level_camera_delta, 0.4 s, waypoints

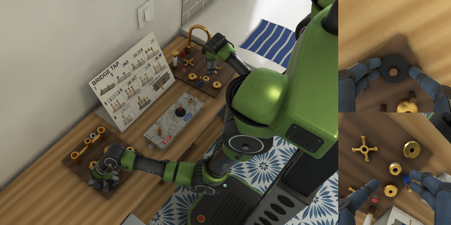R 200 1145 1059, 0 100 0, 9 0 -100, 52, tips 0 -35 145, 12 34 147, -12 34 147. L -270 1231 471, 0 100 0, -96 0 -27, 49, tips 0 34 145, 12 -32 147, -12 -33 147. Base. Camera 1262, 0 83 56, 100 0 0

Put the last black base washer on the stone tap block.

R500500500500500500500t500500500i500500500m500500500 L500496500500500500482t500487497i500509498m500510498 B500500500
